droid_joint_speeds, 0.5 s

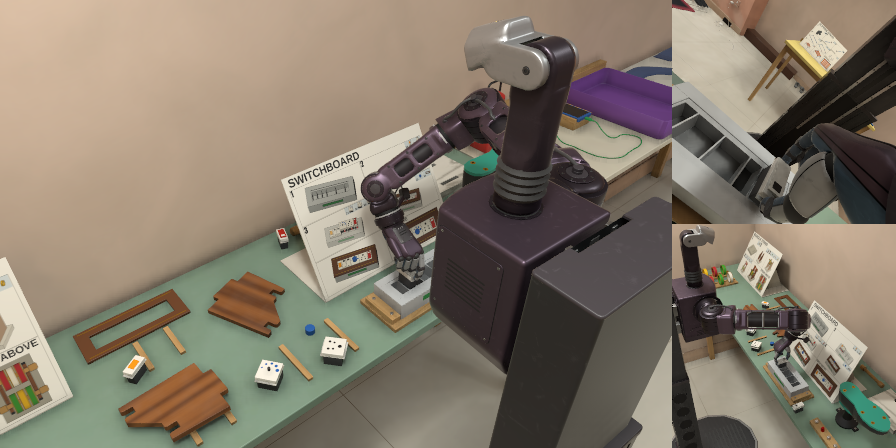R joints 92 28 -127 94 123 -75 -132, 372 -126 873, 0 0 -100, -100 -3 0, 26, tips 13 13 104, 13 65 105, 5 38 53, -9 36 47, -18 35 42. Torso joints 703. Base. Camera -311 535 1713, 66 -45 -60, -58 -81 -2

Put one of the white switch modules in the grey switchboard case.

[-0.04, -0.01, 0.00, -0.03, -0.02, 0.01, -0.01, 0.86, 0.000, 0.000, 0.000, 0.000, 0.000, 0.000, 0.000, 0.000, 0.000, 0.000, 0.000, 0.000, 0.000, 0.000, 0.000, 0.001, 0.000, 0.000, 0.000]
